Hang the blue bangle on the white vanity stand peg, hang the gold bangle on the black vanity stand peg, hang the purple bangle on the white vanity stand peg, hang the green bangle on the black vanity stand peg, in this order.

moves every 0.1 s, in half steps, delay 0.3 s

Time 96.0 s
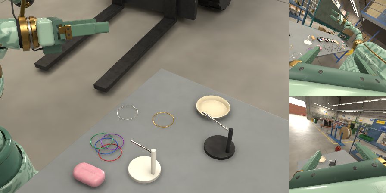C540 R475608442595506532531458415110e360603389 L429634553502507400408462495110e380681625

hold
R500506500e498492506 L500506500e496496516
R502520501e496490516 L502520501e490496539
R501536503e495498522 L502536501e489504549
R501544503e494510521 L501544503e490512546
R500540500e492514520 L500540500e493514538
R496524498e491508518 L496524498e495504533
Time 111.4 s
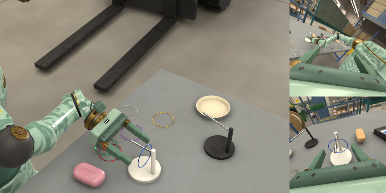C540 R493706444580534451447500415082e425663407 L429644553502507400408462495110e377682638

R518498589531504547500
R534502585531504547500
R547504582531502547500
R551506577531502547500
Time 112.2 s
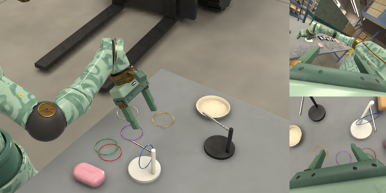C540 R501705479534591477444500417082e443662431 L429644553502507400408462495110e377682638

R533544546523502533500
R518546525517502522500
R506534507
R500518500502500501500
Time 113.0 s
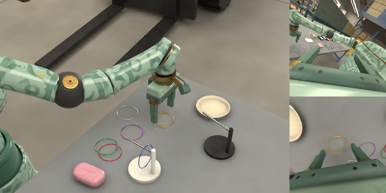C540 R511716494500600500443500418082e450662455 L429644553502507400408462495110e377682638

hold
hold
hold
hold
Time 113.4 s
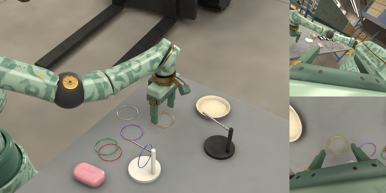C540 R511716493500600500443500418082e450663455 L429644553502507400408462495110e377682638

R499498497
hold
R498498499
hold
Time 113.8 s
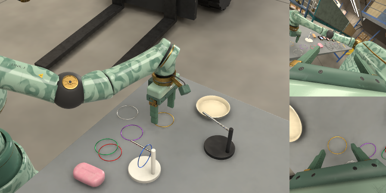C540 R511716493500600500443500418082e450663455 L429644553502507400408462495110e377682638

hold
R501504498
R503510499502500501500
R502520501503500499500
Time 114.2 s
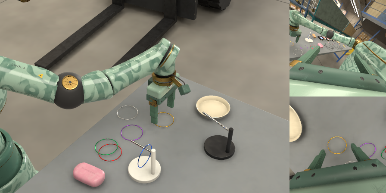C540 R511716493500600500443500418082e450663455 L429644553502507400408462495110e377682638

R501526503
R500524500
R498514499
R498506499
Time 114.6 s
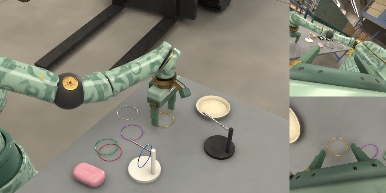C540 R512719493501600501443501418082e449664455 L429644553502507400408462495110e377682638

hold
hold
R498502499500500500481
hold
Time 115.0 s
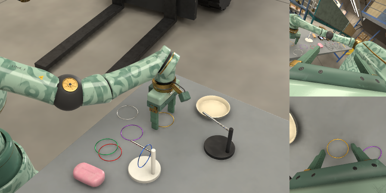C540 R512722493501600501443502418082e449665456 L429644553502507400408462495110e377682638

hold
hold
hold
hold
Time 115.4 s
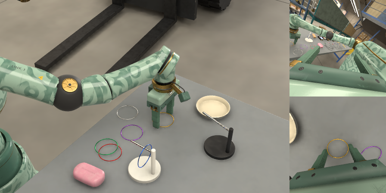C540 R512722493501600501443502418067e449665455 L429644553502507400408462495110e377682638

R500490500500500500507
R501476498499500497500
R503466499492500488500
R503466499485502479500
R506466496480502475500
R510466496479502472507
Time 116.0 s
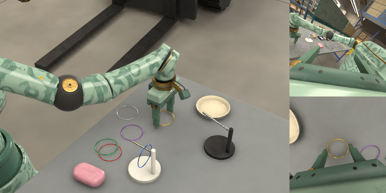C540 R512719493503600500443502418067e449665455 L429644553502507400408462495110e377682638

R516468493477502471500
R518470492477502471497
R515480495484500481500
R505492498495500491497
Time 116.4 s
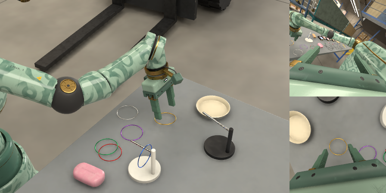C540 R514711492524596484442501419065e449663451 L429644553502507400408462495110e377682638

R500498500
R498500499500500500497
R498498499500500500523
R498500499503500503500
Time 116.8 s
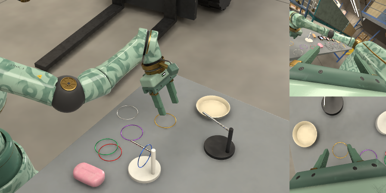C540 R516709491532592477441500419059e449662451 L429644553502507400408462495110e377682638

R498504499506500507500
R497510501512500518500
R495514502518498529500
R493516501523498533500
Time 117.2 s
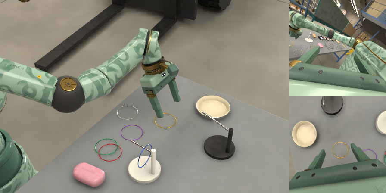C540 R516709491530593479441501419082e449662451 L429644553502507400408462495110e377682638

R493516501523498533500
R493516501519500527500
R493516501512500518500
R493514501507500509500
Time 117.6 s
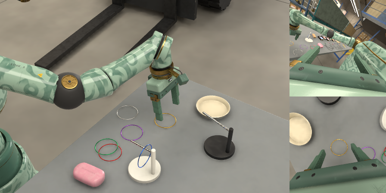C540 R515713492509599494443500418082e450661455 L429644553502507400408462495110e377682638

R496508500
R498504499
R500504500
hold
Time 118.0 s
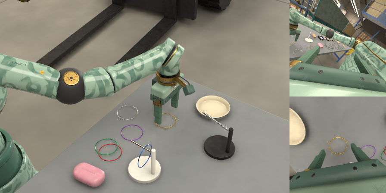C540 R514715492500600500443500418082e450661457 L429644553502507400408462495110e377682638

hold
hold
R498504499
R497510501
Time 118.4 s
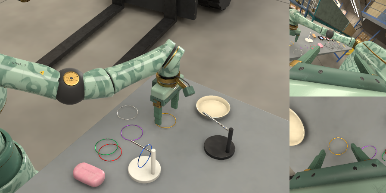C540 R514716492500600500443500418082e450662458 L429644553502507400408462495110e377682638

R496520500501500498500
R497526501
R498524499
R498516499
hold
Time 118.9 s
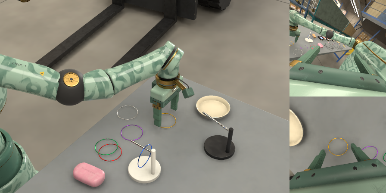C540 R514719492501600500443501418082e449664457 L429644553502507400408462495110e377682638

R498504499
R498504499500498500500
R498504499500498500481
hold
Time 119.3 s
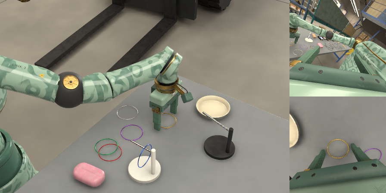C540 R514722492501600501442502418082e449664457 L429644553502507400408462495110e377682638

hold
hold
hold
hold
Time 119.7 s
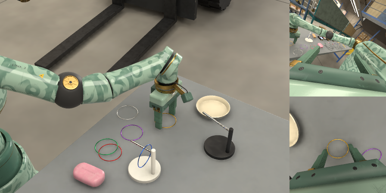C540 R514722492501600501443502418067e449665457 L429644553502507400408462495110e377682638

R500492500500500500507
R500478500497500497500
R503468499492502488500
R502466496485502479500
R503468497480502475500
R508468497479502472500
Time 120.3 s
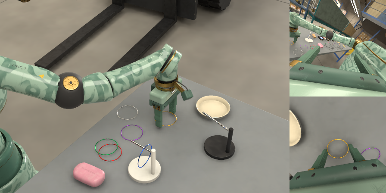C540 R514719492503600500443502418067e449664456 L430644553502507400408462495110e377682638

R514466497478502469500
R518468492478502469500
R521472491477502471500
R523474492477502471500
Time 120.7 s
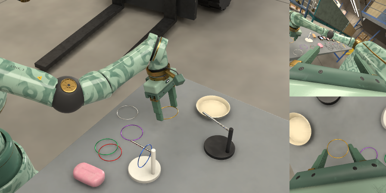C540 R515713492522597486442501419067e449663452 L429644553502507400408462495110e377682638

R525476493476500469500
R526480489476502469500
R527484487478502469500
R529484488478502469500
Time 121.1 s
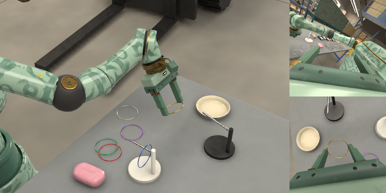C540 R520707490543584468440500420067e449662452 L429644553502507400408462495110e377682638

R528484490477500471500
R528484490477502471500
R527486487478502469500
R525490486480500470500
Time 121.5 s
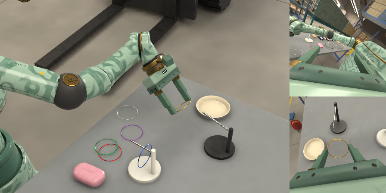C540 R526704487557569456439500421067e449663454 L429644553502507400408462495110e377682638

R521494485482500475500
R516498487487500484500
R507500492493500491500
R502500494
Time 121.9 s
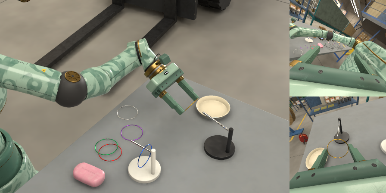C540 R531701484569549446438500421067e449664458 L429644553502507400408462495110e377682638

hold
R501498498
hold
hold
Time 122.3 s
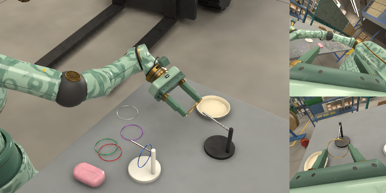C540 R533702483571542444438500422067e449665459 L429644553502507400408462495110e377682638

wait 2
R502500494498500499500
R510502487497500497500
R521504476494500493500
R530504465493500491500
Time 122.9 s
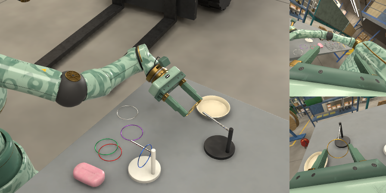C540 R534702482571542443438500422067e449665459 L429644553502507400408462495110e377682638

R535504456490500487500
R539502453491498485500
R535508456490498487500
R530512463492500488500
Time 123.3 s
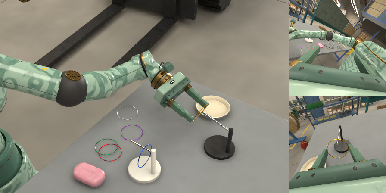C540 R538703477573536441437500422067e449665459 L429644553502507400408462495110e377682638

R519516475494500493500
R509514489497498497515
hold
hold
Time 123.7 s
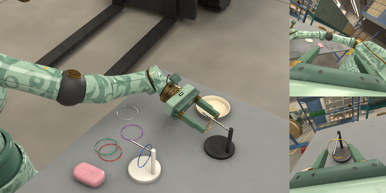C540 R546705468575525439437500422067e449666461 L429644553502507400408462495110e377682638

hold
hold
hold
hold
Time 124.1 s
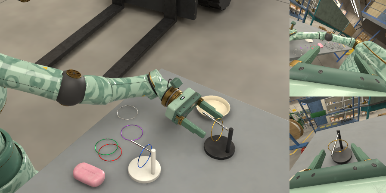C540 R546706467576524440438500422082e449667463 L429644553502507400408462495110e377682638

hold
hold
hold
R490496509
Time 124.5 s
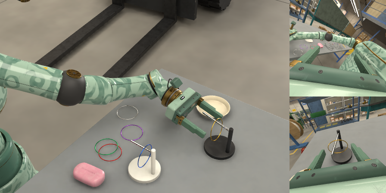C540 R546706467576524440438500422082e449667462 L429644553502507400408462495110e377682638

R481494520503500503500
R462492534512498518500e507482468
R446488543521496534500
R431488543528494544500
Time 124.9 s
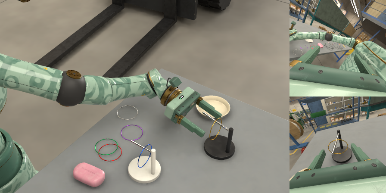C540 R544706470576525440438500421082e449667461 L429644553502507400408462495110e377682638

R420490538530494549500
R411494527531492551500
R409498517531492551500
R407504505531492551500e489484442
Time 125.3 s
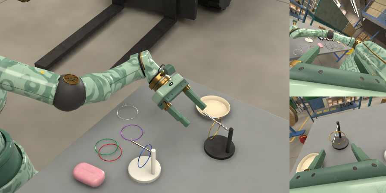C540 R533704478569551449442498419082e449663453 L429644553502507400408462495110e377682638

R406508498531494551500
R403510493530494553500
R404514491530492553500
R410524494531492551500
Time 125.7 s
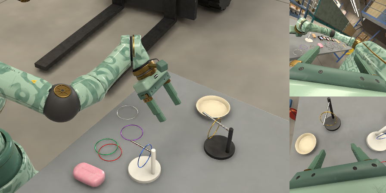C540 R512704481545584470449497414082e446660437 L429644553502507400408462495110e377681638

R416534494529494551500
R438544494524494542500
R463548496518496531500
R484536498510498517500
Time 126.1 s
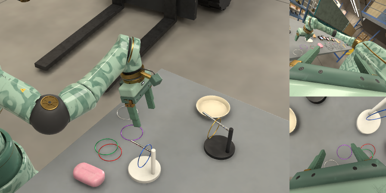C540 R495708480518598489455498411082e443659429 L429644553502507400408462495110e377681638

R494516500504500506500
R497504501
R498502499
R500502500
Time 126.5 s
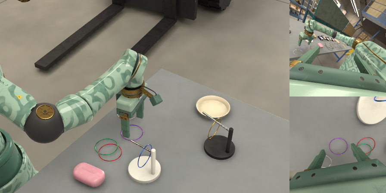C540 R489716479500600500458500409082e440662425 L429644553502507400408462495110e377681638

hold
hold
hold
hold
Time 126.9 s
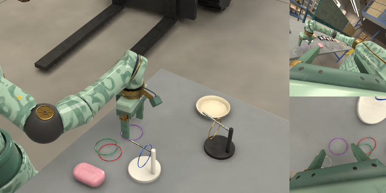C540 R488716479500600500458500409082e440663425 L429644553502507400408462495110e377681638

hold
hold
R497504501
R496510500
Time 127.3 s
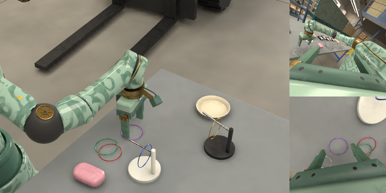C540 R488716479500600500458500409082e440663425 L429644553502507400408462495110e377681638

R494520500501500498500
R494526500
R494524500501500498500
R497516501
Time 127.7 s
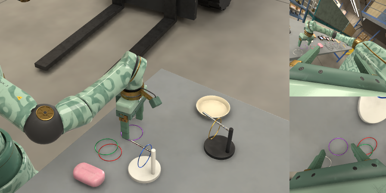C540 R488718479500600500458500409082e440663425 L429644553502507400408462495110e377681638

hold
hold
hold
R500502500500500500481
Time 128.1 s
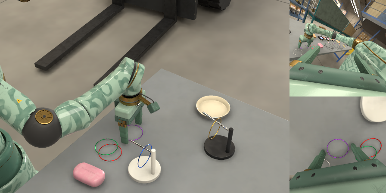C540 R487722479501600501458501409082e438666425 L429644553502507400408462495110e377681638

hold
hold
hold
hold
hold
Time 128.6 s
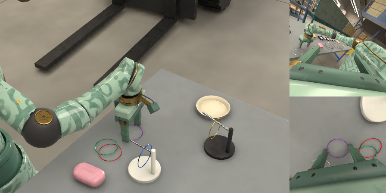C540 R487722479501600501458501409067e438666425 L429644553502507400408462495110e377681638

R498490499500500500507
R498476499499500497500
R499466497495502487500
R498464495488502478500
R496464490484504470500
R493464484483504467500
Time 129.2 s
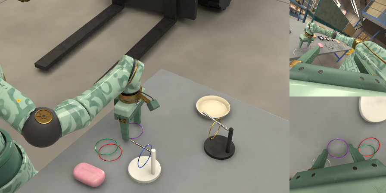C540 R487718479505600499458502409067e438664424 L429644553502507400408462495110e377681638

R492466477482504469500
R491470475482502469500
R491474470481502468500
R489478469481504466500
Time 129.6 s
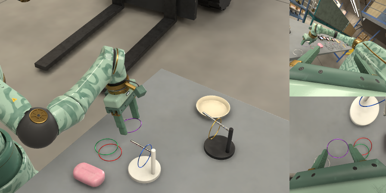C540 R486712476524596489456501410067e437662420 L429644553502507400408462495110e377681638

R488480467483504467500
R488484465482504469500
R486484464481504468500
R486486464481504466500
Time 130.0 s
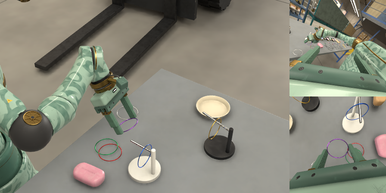C540 R484706469548584474453500412067e434660415 L429644553502507400408462495110e377681638

R486486464481502466500
R486488464483502467500
R490488466482504469500
R495490465482504469500
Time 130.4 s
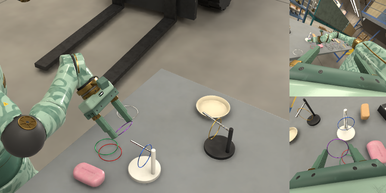C540 R481703462565566463451499413067e430661412 L429644553502507400408462495110e377681638

R501494470486502475500
R505498478490502481500
R505500487
R504502495497500497500
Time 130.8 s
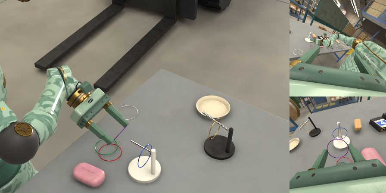C540 R480702455575549455449500414067e428663410 L429644553502507400408462495110e377681638

R501500498
hold
hold
hold
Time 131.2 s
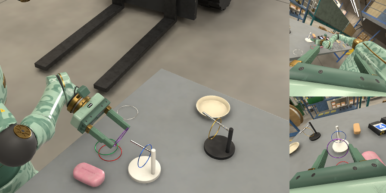C540 R481702453578542453448500414067e427664409 L429644553502507400408462495110e377681638

R506502496499500497500
R513502490497500497500
R525504480496500494500
R535506471495500491500
R538510470494498489500
R534512475496498490500
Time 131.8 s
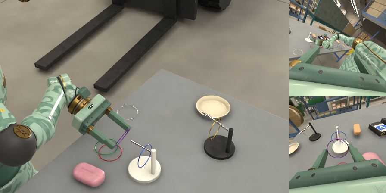C540 R483702452578540452448500414067e426663409 L429644553502507400408462495110e377681638

R521514485
R510514491499500497515
R502510496
hold
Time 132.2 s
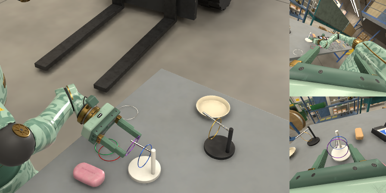C540 R491705446581533451448500414067e426662408 L429644553502507400408462495110e377681638

hold
hold
hold
R500498500
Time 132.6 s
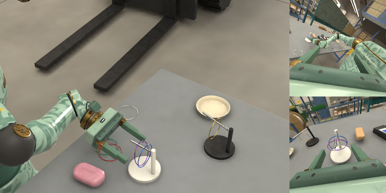C540 R491707445581532451448500414082e426662408 L429644553502507400408462495110e377681638

hold
hold
hold
R488494508
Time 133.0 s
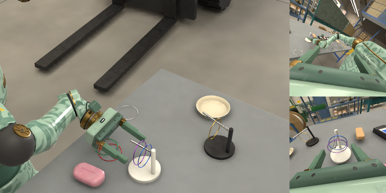C540 R491707445581532451448500414082e426662408 L429644553502507400408462495110e377681638

R478490517503502503500
R472490521513506516500
R469492522525512528500e508484501
R468492526535516536500
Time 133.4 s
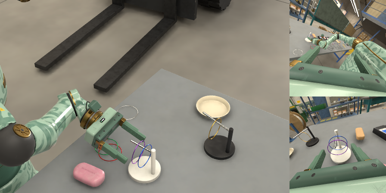C540 R491706446581532451448500414082e426663408 L429644553502507400408462495110e377681638

R465494527539518542494
R465500529539518542500
R466504530539518542500
R466512530539520542500
